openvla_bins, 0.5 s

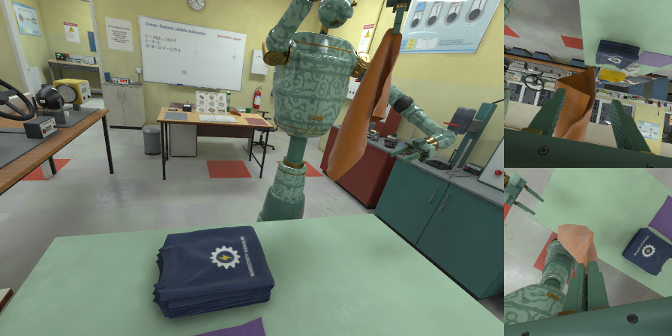R 478 -454 743, -7 96 26, -47 20 -86, 3. L 641 -49 979, -93 37 0, 17 42 -89, 56. Base. Camera 1459, 13 -90 -41

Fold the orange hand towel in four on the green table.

131 128 129 131 89 118 1 105 120 130 126 118 154 129 128 128 128
